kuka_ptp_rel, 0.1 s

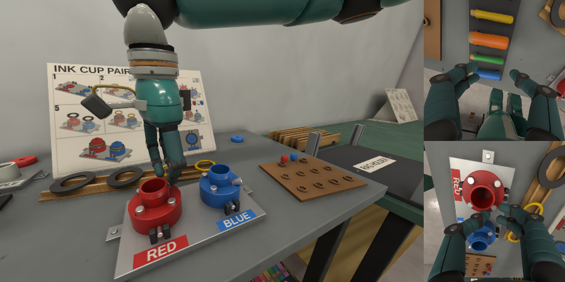R joints 99 45 -81 109 -91 82 -107, 416 -53 75, 4 -1 -100, 98 20 4, 12, tips 0 -16 145, 12 16 147, -12 10 145. L joints 84 78 -65 121 -85 89 -10, 396 248 114, -1 2 -100, 29 -96 -2, 53, tips 0 36 146, 12 -35 146, -12 -35 146. Torso joints 468. Base. Head -23 20. Camera 193 -37 208, 86 -37 -34, -40 -92 0

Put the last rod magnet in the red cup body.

R: PTP_REL {A1 1.12, A2 -0.15, A3 0.87, A4 -1.09, A5 1.52, A6 1.13, A7 -0.22}
R: GRIP(12.6)
R: SET_index({index_x 0.0, index_y -1.1, index_z -1.3})
R: SET_middle({middle_x 0.0, middle_y 1.2, middle_z 0.2})
L: GRIP(53.3)
